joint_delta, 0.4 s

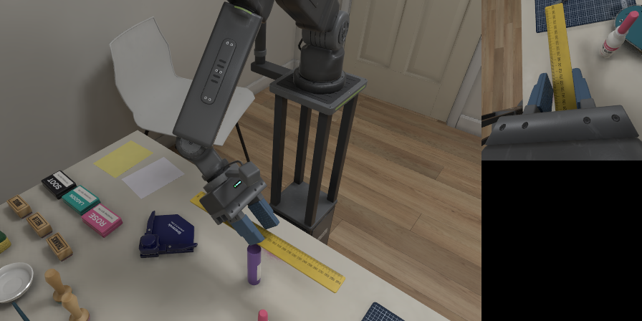R joints -8 48 87 62 59 54, 463 181 135, -4 76 -64, 100 4 -1, 33. Camera 788 434 632, -57 -52 -64, -66 75 -2

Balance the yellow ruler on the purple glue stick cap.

R499537455499501510467
